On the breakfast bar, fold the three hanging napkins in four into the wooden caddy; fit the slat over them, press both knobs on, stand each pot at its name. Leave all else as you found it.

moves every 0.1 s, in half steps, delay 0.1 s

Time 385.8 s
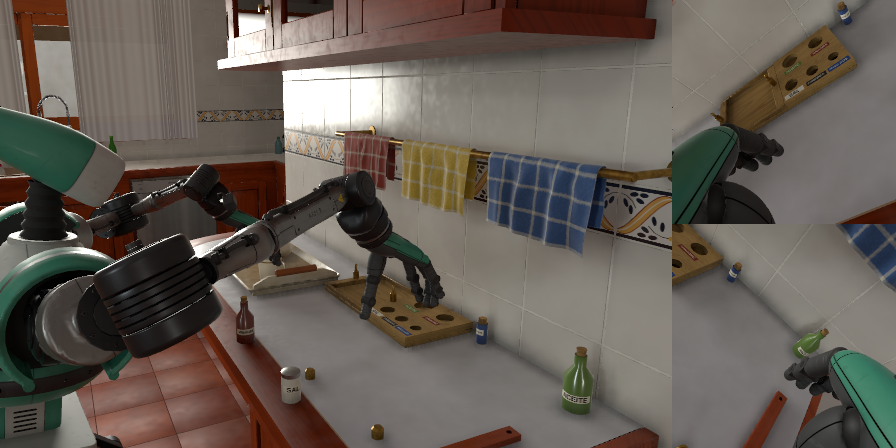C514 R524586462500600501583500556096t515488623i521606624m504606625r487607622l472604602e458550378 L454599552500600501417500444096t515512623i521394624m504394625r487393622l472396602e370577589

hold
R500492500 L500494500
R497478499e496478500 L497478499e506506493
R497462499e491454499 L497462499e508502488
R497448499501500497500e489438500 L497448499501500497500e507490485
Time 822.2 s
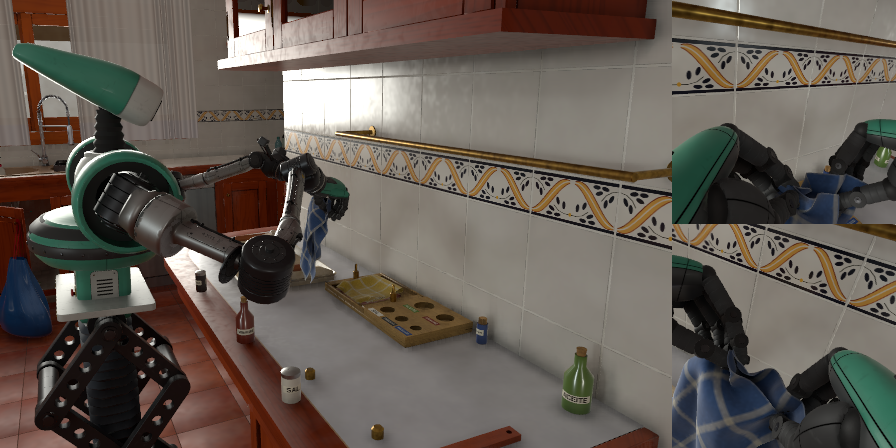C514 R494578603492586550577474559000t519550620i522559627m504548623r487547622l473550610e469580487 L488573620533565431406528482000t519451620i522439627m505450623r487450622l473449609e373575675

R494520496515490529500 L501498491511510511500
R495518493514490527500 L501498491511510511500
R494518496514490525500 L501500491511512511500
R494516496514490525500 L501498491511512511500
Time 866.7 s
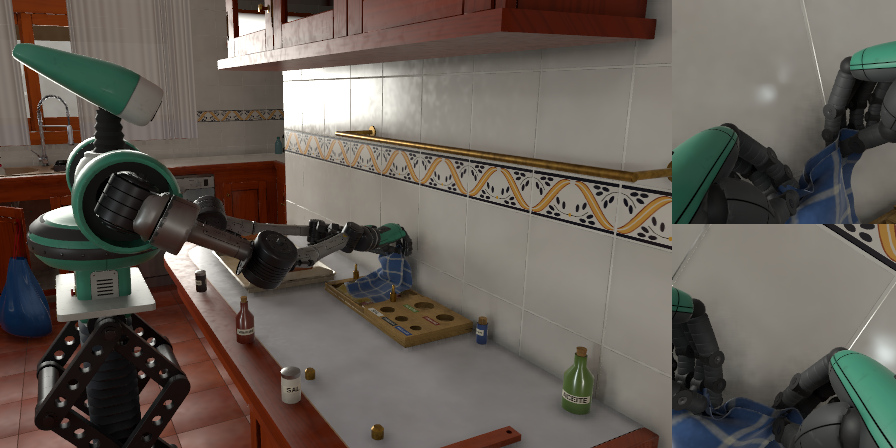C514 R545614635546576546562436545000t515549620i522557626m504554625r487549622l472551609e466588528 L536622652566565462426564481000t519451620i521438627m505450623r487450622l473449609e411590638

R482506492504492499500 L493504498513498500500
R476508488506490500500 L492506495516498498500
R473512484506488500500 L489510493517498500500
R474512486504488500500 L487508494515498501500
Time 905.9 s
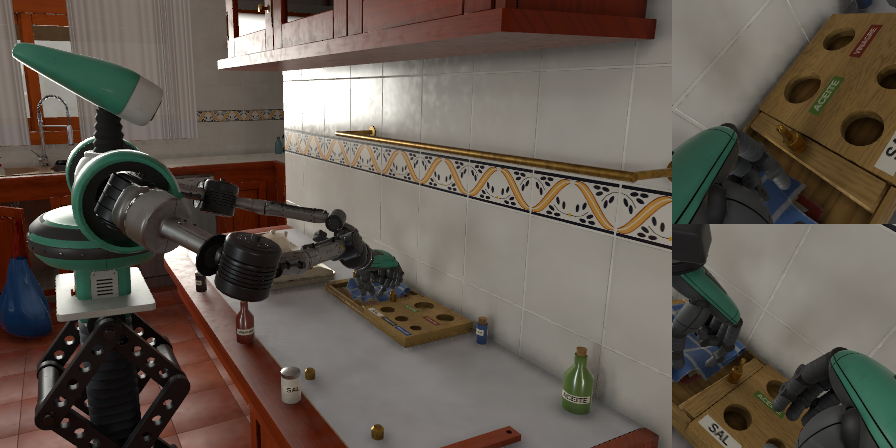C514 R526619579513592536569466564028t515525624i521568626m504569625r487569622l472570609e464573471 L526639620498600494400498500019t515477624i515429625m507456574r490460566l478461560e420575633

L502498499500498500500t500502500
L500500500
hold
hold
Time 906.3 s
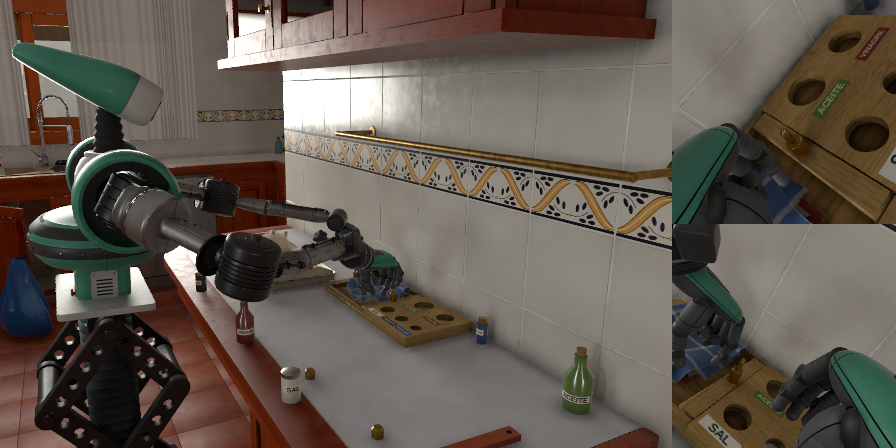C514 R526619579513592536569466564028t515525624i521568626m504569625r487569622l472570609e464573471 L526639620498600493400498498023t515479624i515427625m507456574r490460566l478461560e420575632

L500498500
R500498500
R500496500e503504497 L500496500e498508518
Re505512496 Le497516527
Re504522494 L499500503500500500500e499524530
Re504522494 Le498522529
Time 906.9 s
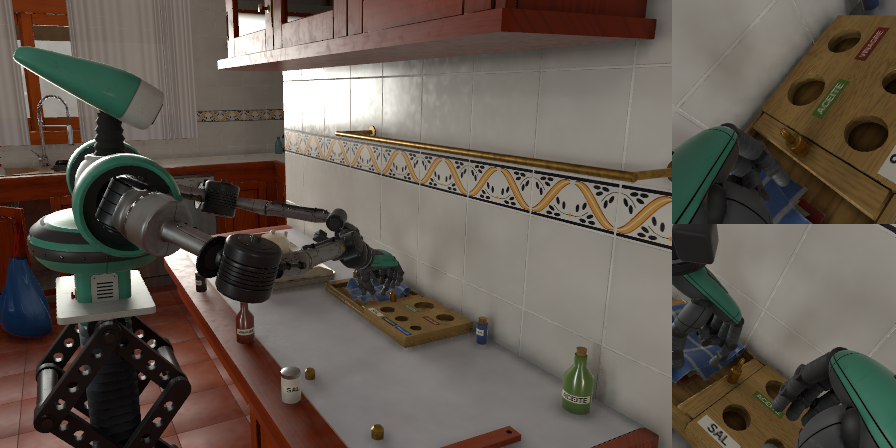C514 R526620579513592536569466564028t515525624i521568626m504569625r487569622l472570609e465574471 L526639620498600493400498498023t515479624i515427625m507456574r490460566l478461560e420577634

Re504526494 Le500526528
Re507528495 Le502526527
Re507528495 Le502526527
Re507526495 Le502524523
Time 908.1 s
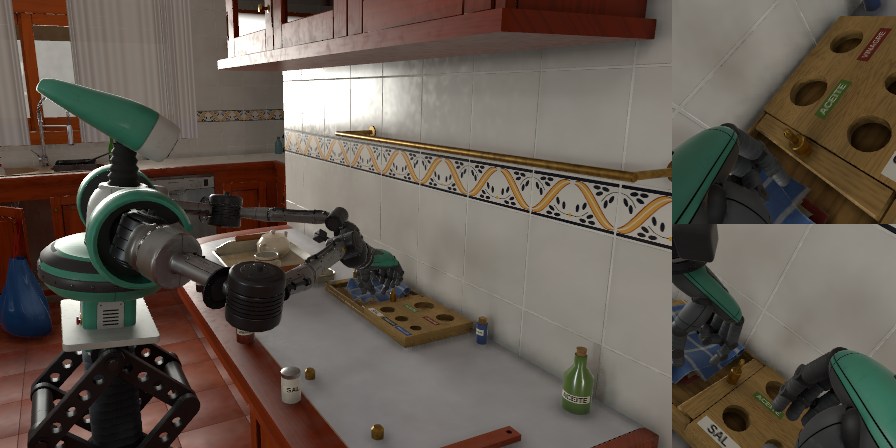C514 R526619579513592536569466564028t515525624i521568626m504569625r487569622l472570609e467585469 L526638620498600493400498498023t515479624i515427625m507456574r490460566l478461560e421587645

L500502500498500501500
L500504500494498500500t500502500i500499500
L501506502488496502500
L503508503484494504500t500503500i500498500
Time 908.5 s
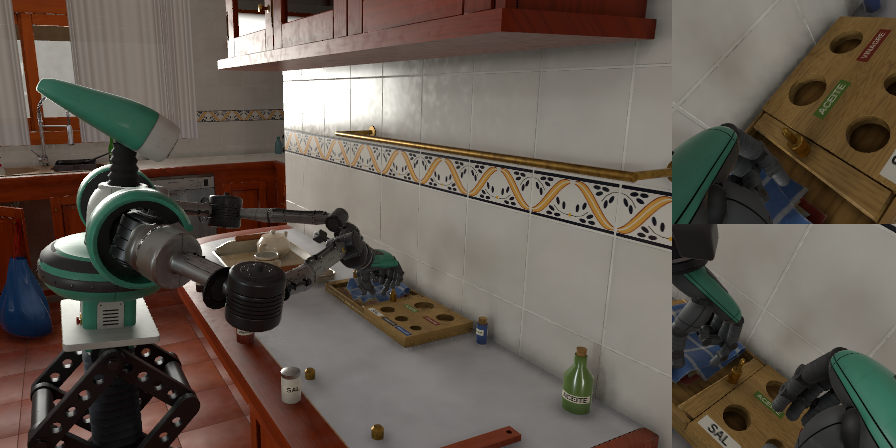C514 R526619579513592536569466564028t515525624i521568626m504569625r487569622l472570609e467585469 L526639620498599490400498497024t515480624i515426625m507456574r490460566l478461560e421588645

L503508503484494504500
L503510503488494502500t500502500i499498500
L501510502492496501500
L500510500i500499500
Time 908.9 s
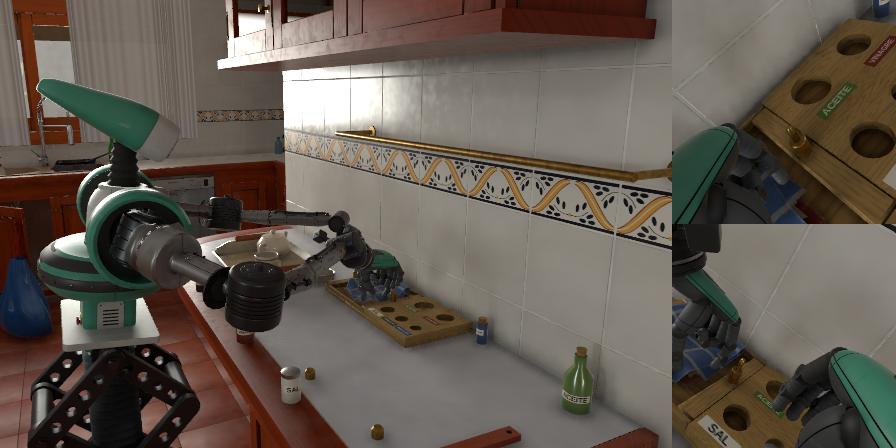C514 R526619579513592536569466564028t515525624i521568626m504569625r487569622l472570609e467585469 L527641620496598480400495493027t515482624i515424625m507456574r490460566l478461560e421589643

L502510499
L502510499
L502510499
L500510500
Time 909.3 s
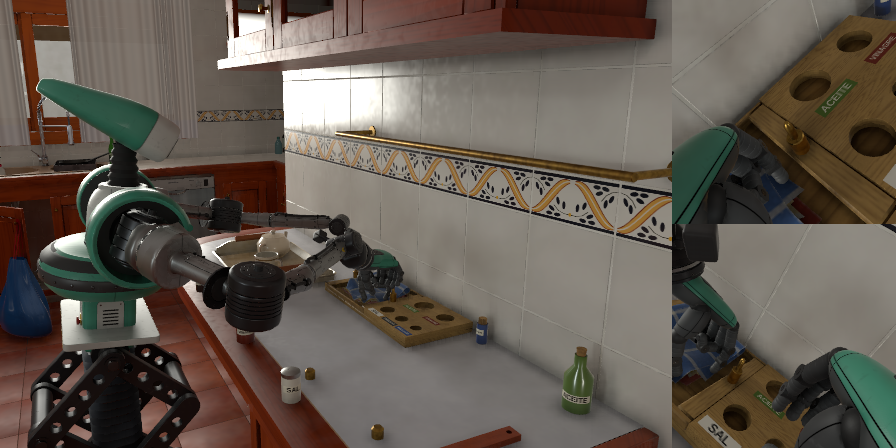C514 R526619579513592536569466564028t515525624i521568626m504569625r487569622l472570609e467585469 L527643620496598479400495493028t515483624i515424625m507456574r490460566l478461560e421590642

hold
L500506500
L500506500
hold
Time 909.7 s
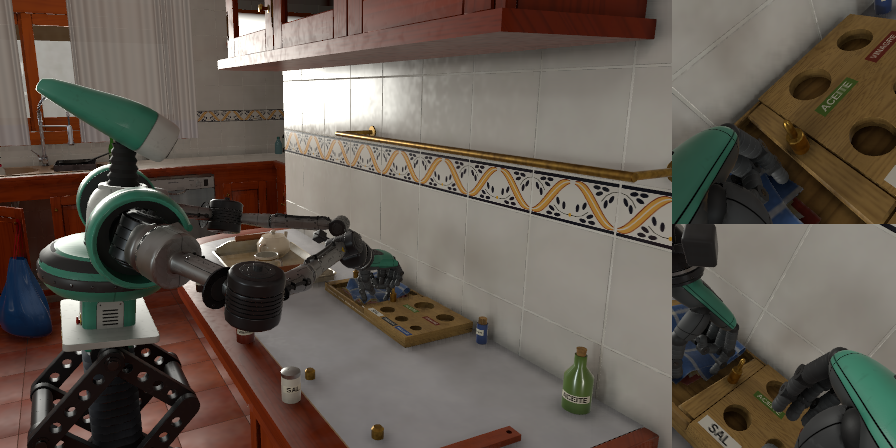C514 R526619579513592536569466564028t515525624i521568626m504569625r487569622l472570609e467585469 L528644620497598479400495493028t515483624i515424625m507456574r490460566l478461560e422591642

hold
L497508499500500504500i499499500
L499508498498500507500i499498500
L500508500499500509500
L500510500
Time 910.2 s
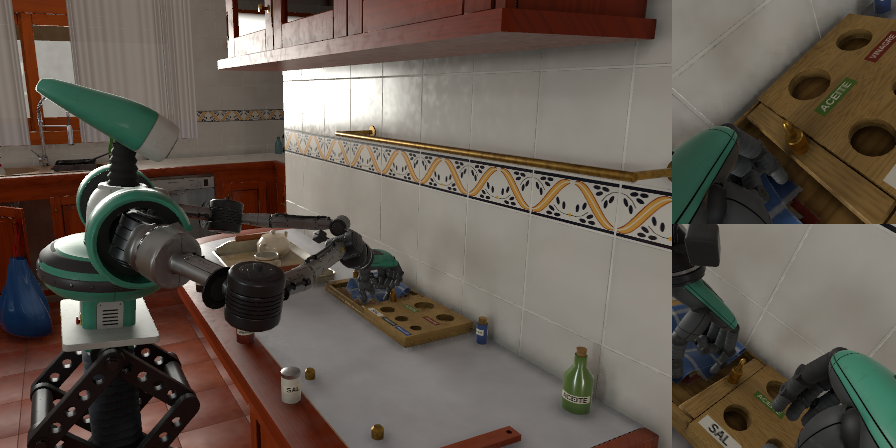C514 R526619579513592536569466564028t515525624i521568626m504569625r487569622l472570609e467585469 L528643620496598479400494493028t515483624i515424625m507456574r490460566l478461560e422590641

L498510501500500506500i500498501
hold
hold
L497512499
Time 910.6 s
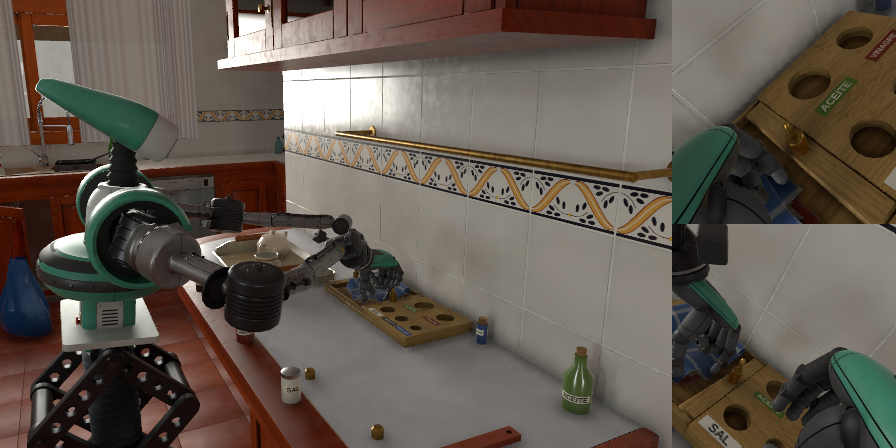C514 R526619579513592536569466564028t515525624i521568626m504569625r487569622l472570609e467585469 L528643620493597478401492493028t515483624i515424625m507456574r490460566l478461560e423589639

L497512499501500502500i500497500
L498512501500500496500
L496512501500500489500i501500500
L494510500501500491500t500499500
L494508500t501493499i501506499m500500499r500500499l501500499
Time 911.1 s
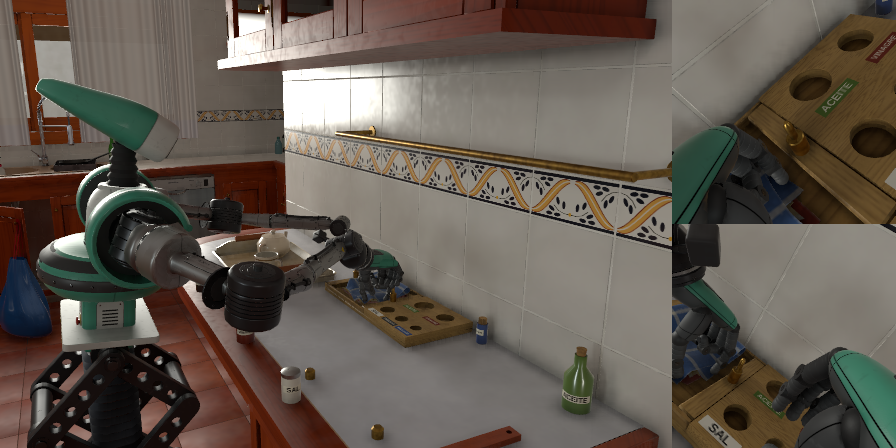C514 R526619579513592536569466564028t515525624i521568626m504569625r487569622l472570609e467585469 L528644620498598479400496493028t515483624i515425625m507456574r490460566l478461560e421591642

L494508500t501485498i501515498m500500497r500500497l501500498
Lt502475494i502524494l501500497
L496506500t502470491i503527491m500500497r500500497
L496506500t501481494i502516494m500500497r500500497l501500497
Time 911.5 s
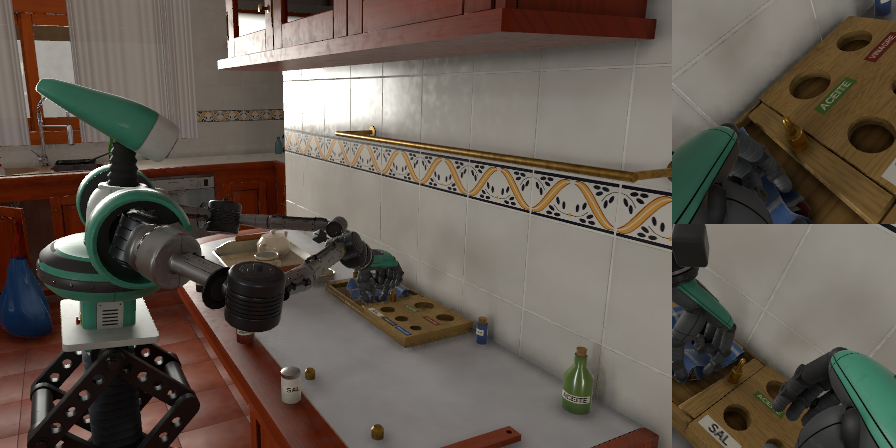C514 R526619579513592536569466564028t515525624i521568626m504569625r487569622l472570609e467585469 L527644620499598479400497493008t517470622i517439623m507456572r491460564l479461558e420592644

L496502500t499495500i500503500m500500497
Lt499498501i500501501r500500498l500500498
L494502502501500497500t499502502i500498502m499500500r499500500l500499500
L494502502t499510503i499491503m500501503r499500502l500500502
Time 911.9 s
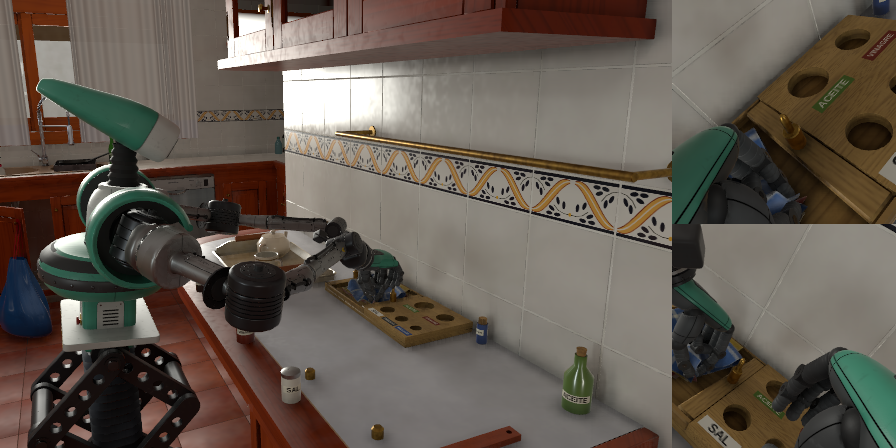C514 R526619579513592536569466564028t515525624i521568626m504569625r487569622l472570609e467585469 L526644620499598479400498493000t517460621i517445622m507456568r491460561l480461555e419592645

Lt498515503i498487503m500500505r499499504l499499504
Lt498515503i498488502m500500505
Lt498514502i499492501m500500502r500500502l500500502
Lt498511501i499495500m500500501r500500502
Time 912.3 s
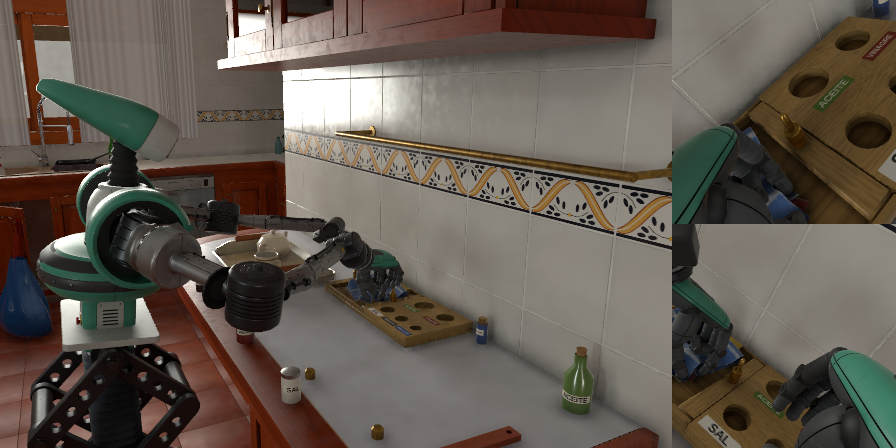C514 R526619579513592536569466564028t515525624i521568626m504569625r487569622l472570609e467585469 L526644620500598479400499493010t516470623i515434625m507457573r490460564l478460558e418592646

hold
Li499497501l501500501
Lt499502501i500498501
Lt500493499i501504499r500500499l501500500
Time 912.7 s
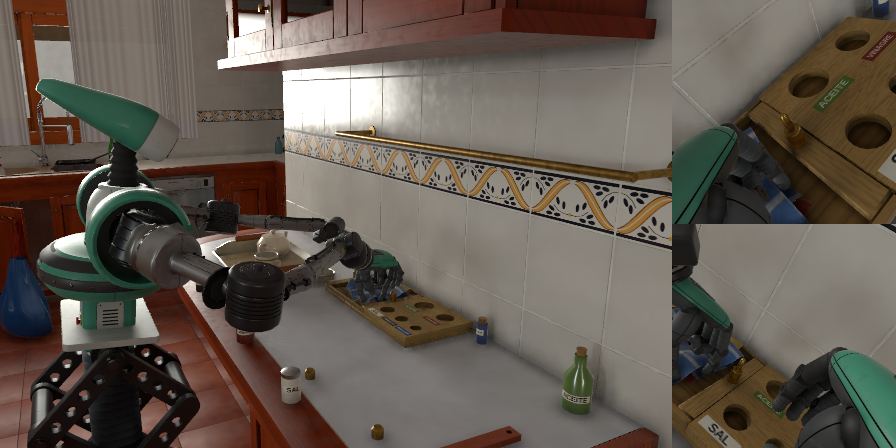C514 R526619579513592536569466564028t515525624i521568626m504569625r487569622l472570609e467585469 L526644620500598479400499493020t515479624i515431625m507457574r490460566l479461559e418592646

Lt501485497i502511497m500500497r500500497l500500497
Lt501483496i502513496
Lt500489498i501509498m500500497r500500497l501500497
Li500503500m500500497r500500497l501499498
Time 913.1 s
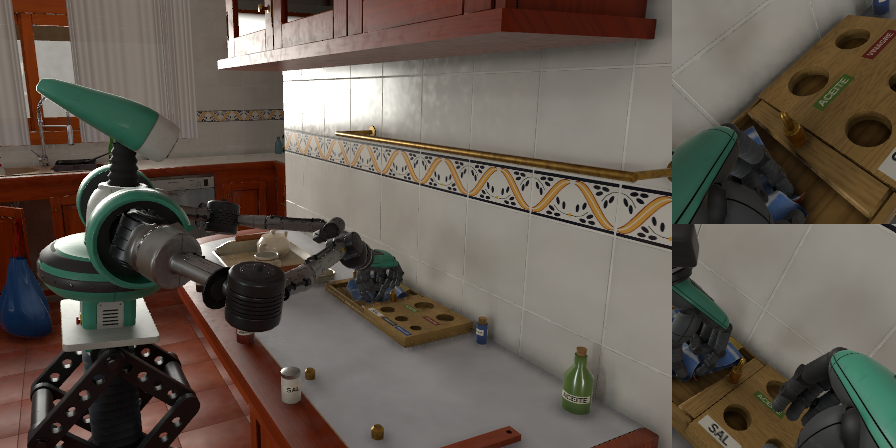C514 R526619579513592536569466564028t515525624i521568626m504569625r487569622l472570609e467585469 L526644620500598479400499493001t516465622i517441622m507457571r490460564l479461557e418592646

Lt499501501i499499501m500500497l501499498
R500500500 Li499498501m500500497r500500497l500500498
Lm500500497l500500498
Lt499503501i499498501m500500497r500499497
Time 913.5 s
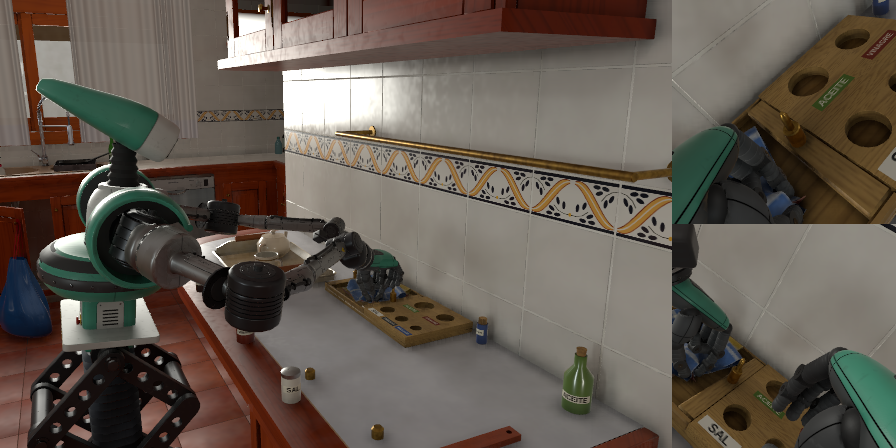C514 R526619579513592536569466564028t515525624i521568626m504569625r487569622l472570609e467585469 L526644620500598479400499493000t516463622i516441623m507456568r490460561l479460554e418592646

Li499497501m500499499r500499499l500499499
L498500501501500497500t500496499i501505499m500500501r500499500l500500501
L497498499506498487500t502483494i503517494
L497496499508498480500t503473488i505526487m499500500r500499499l501500500
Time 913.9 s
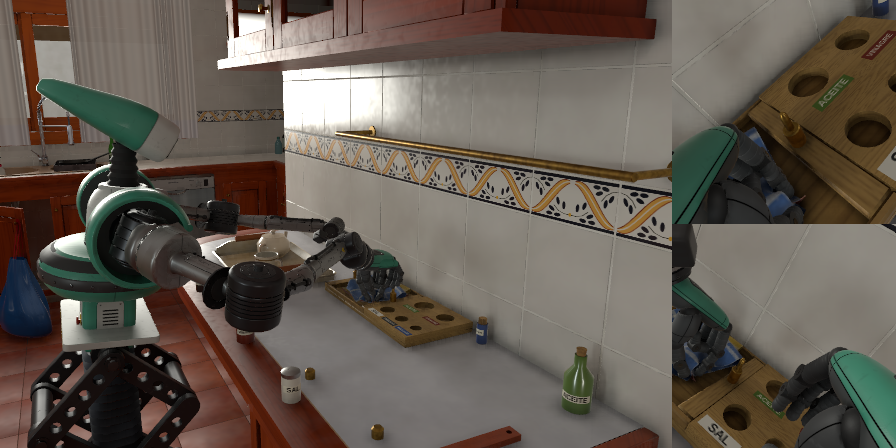C514 R526619579513592536569466564028t515525624i521568626m504569625r487569622l472570609e467585469 L526644620502598480400500493000t516462622i516443623m507456566r490459559l478460554e418593647

L498494501506500476500t502480491i503519491m500499498r500499498l500499498
L501494502504500477500t502482492i503517492l500500499
L501496502502500478500t500492497i500508497m500500502r500500502l500500502e480508520
L502498499500500483500t498507502i497495501m500500506r500501504l500500503
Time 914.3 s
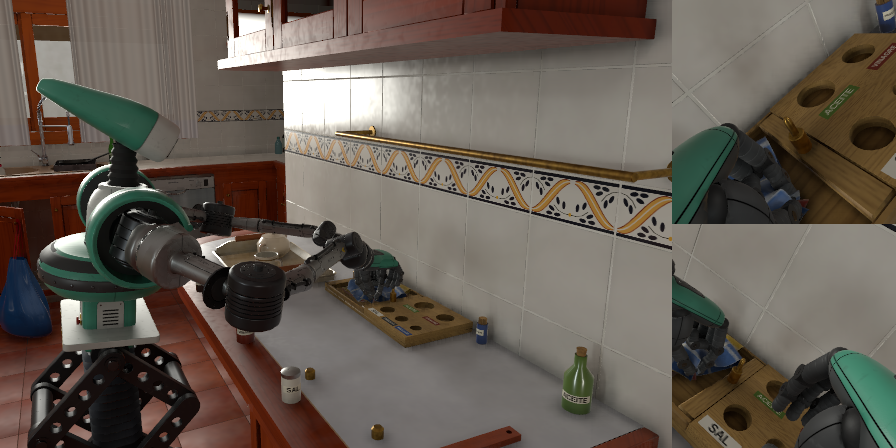C514 R526619579513592536569466564028t515525624i521568626m504569625r487569622l472570609e467585469 L526643620518597484402517493000t517459621i518445623m507455565r490458558l478459553e413595652

L503496501500500487500t499513503i498489502l500501503
L504496499500500489500t499515503i498488503m500499504
Lt500509502i499492502m500500502r500500502l500500502
Lt499505501i499498501m499500502l501500502
